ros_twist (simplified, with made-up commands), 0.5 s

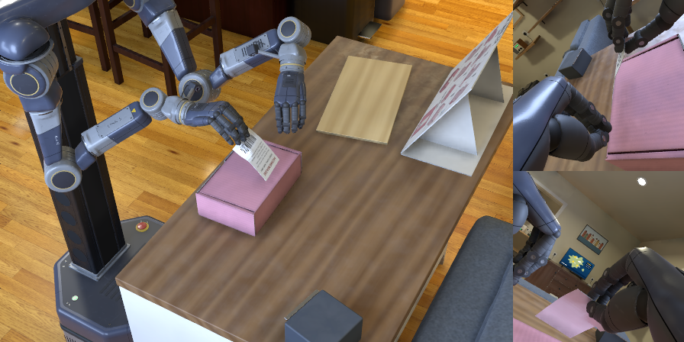R 510 -1 186, 82 3 -57, 57 2 82, 0, tips 15 40 123, 21 52 125, 4 51 125, -12 48 121, -28 49 109. L 559 107 149, 9 -22 -97, -39 89 -24, 0, tips 13 -41 124, 22 -49 125, 4 -50 125, -12 -51 122, -27 -53 109. Base. Camera 1274 -1128 1320, -40 62 -68, 86 51 -4

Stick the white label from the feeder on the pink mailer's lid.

right_twist: {linear: {x: -0.001, y: 0.000, z: -0.003}, angular: {x: 0.00, y: 0.00, z: 0.00}}
right_gripper: {position: 0.000}
right_thumb: {thumb_x: 0.000, thumb_y: 0.000, thumb_z: 0.000}
right_index: {index_x: 0.000, index_y: 0.000, index_z: 0.000}
right_middle: {middle_x: 0.000, middle_y: 0.000, middle_z: 0.000}
right_ring: {ring_x: 0.000, ring_y: 0.000, ring_z: 0.000}
right_little: {little_x: 0.000, little_y: 0.000, little_z: 0.000}
left_twist: {linear: {x: 0.000, y: 0.000, z: 0.000}, angular: {x: 0.00, y: 0.00, z: 0.00}}
left_gripper: {position: 0.000}
left_thumb: {thumb_x: 0.000, thumb_y: 0.000, thumb_z: 0.000}
left_index: {index_x: 0.000, index_y: 0.000, index_z: 0.000}
left_middle: {middle_x: 0.000, middle_y: 0.000, middle_z: 0.000}
left_ring: {ring_x: 0.000, ring_y: 0.000, ring_z: 0.000}
left_little: {little_x: 0.000, little_y: 0.000, little_z: 0.000}
cmd_vel: {linear: {x: 0.000, y: 0.000}, angular: {z: 0.000}}
